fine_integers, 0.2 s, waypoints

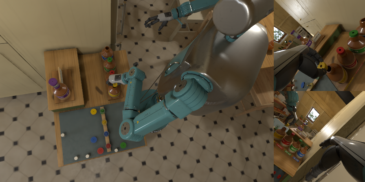R 354 -201 311, 33 34 -88, 62 63 48, 96, tips 15 -12 123, 21 106 124, 4 106 125. L 348 227 216, 0 0 -100, -85 -52 0, 22, tips 16 -27 124, 24 -63 125, 6 -65 125. Base. Camera 165 535 1194, 4 -33 -94, -83 -54 15
35428,-20143,31116,10928,26635,6778,9600,1502,-1208,12305,2121,10569,12423,406,10636,12531,34762,22673,21583,-27372,15408,-3,2211,1550,-2681,12403,2366,-6305,12463,588,-6479,12531,0,0,0

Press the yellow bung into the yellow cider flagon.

35401,-20139,31130,10924,26634,6787,9600,1500,-1198,12308,2123,10560,12426,403,10630,12534,34922,22631,21501,-27340,15422,-57,696,1668,-4579,11865,2243,-5537,12213,565,-5398,12121,3,-3,0
